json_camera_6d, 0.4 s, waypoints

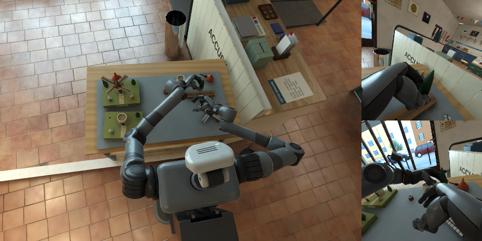R 84 -92 1162, -84 24 49, -7 -94 34, 41, tips 17 18 124, 26 76 125, 6 75 125, -13 40 67. L 126 -218 1217, 75 33 57, -14 92 -36, 21, tips 17 -26 123, 25 -64 125, 6 -64 124, -13 -41 57. Base. Camera 1184, 10 -35 -93
{"right": {"position": [0.084, -0.092, 1.162], "rotation": [-0.537, -0.255, -0.804, -0.065, -0.938, 0.340], "gripper": 0.041, "thumb": [0.017, 0.018, 0.124], "index": [0.026, 0.076, 0.125], "middle": [0.006, 0.075, 0.125], "ring": [-0.013, 0.040, 0.067]}, "left": {"position": [0.126, -0.218, 1.217], "rotation": [0.647, -0.193, -0.738, -0.137, 0.922, -0.361], "gripper": 0.021, "thumb": [0.017, -0.026, 0.123], "index": [0.025, -0.064, 0.125], "middle": [0.006, -0.064, 0.124], "ring": [-0.013, -0.041, 0.057]}, "base": [0.000, 0.000, 0.000]}

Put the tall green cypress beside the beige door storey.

{"right": {"position": [0.084, -0.091, 1.161], "rotation": [-0.538, -0.254, -0.804, -0.065, -0.938, 0.340], "gripper": 0.041, "thumb": [0.017, 0.018, 0.124], "index": [0.026, 0.075, 0.125], "middle": [0.006, 0.074, 0.124], "ring": [-0.013, 0.041, 0.066]}, "left": {"position": [0.066, -0.215, 1.149], "rotation": [0.651, -0.323, -0.687, 0.104, 0.935, -0.340], "gripper": 0.006, "thumb": [0.019, -0.045, 0.119], "index": [0.024, -0.053, 0.122], "middle": [0.006, -0.055, 0.121], "ring": [-0.013, -0.041, 0.058]}, "base": [0.000, 0.000, 0.000]}
